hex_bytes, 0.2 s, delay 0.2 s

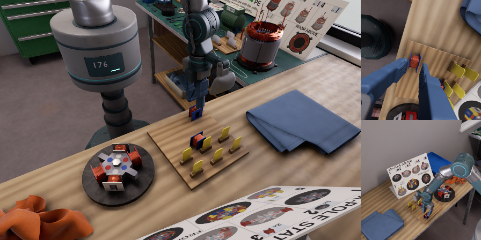R 78 471 545, 7 99 -10, 59 -12 -80, 30. Camera 1358, 2 71 70, 100 -3 0

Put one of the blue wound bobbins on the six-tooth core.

8037FB836800800800AA3
